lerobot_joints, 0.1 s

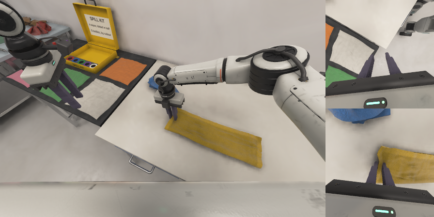R joints 87 4 -114 70 -85 79 -90, 469 -57 816, -9 -21 -97, -41 -88 22, 16. L joints 74 62 -60 109 88 -107 -31, 424 321 1013, 0 0 -100, -97 -24 0, 42. Torso joints 393. Base. Head 0 54. Camera 142 0 1352, 58 0 -81, 0 -100 0
{"right_j1.pos": 86.5, "right_j2.pos": 4.0, "right_j3.pos": -114.5, "right_j4.pos": 69.6, "right_j5.pos": -84.7, "right_j6.pos": 78.6, "right_j7.pos": -89.9, "right_grip.pos": 13, "left_j1.pos": 73.7, "left_j2.pos": 62.3, "left_j3.pos": -59.6, "left_j4.pos": 109.4, "left_j5.pos": 87.8, "left_j6.pos": -107.3, "left_j7.pos": -31.3, "left_grip.pos": 33, "t1.pos": 392.7, "forward.pos": 0.0, "left.pos": 0.0, "turn_left.pos": 0.0, "pan.pos": -0.1, "tilt.pos": 54.4}

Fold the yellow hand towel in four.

{"right_j1.pos": 86.3, "right_j2.pos": 4.0, "right_j3.pos": -114.6, "right_j4.pos": 69.5, "right_j5.pos": -84.7, "right_j6.pos": 78.6, "right_j7.pos": -90.0, "right_grip.pos": 12, "left_j1.pos": 73.7, "left_j2.pos": 62.3, "left_j3.pos": -59.7, "left_j4.pos": 109.3, "left_j5.pos": 87.8, "left_j6.pos": -107.3, "left_j7.pos": -31.3, "left_grip.pos": 33, "t1.pos": 392.6, "forward.pos": -0.3, "left.pos": 0.0, "turn_left.pos": 0.0, "pan.pos": 0.1, "tilt.pos": 54.4}
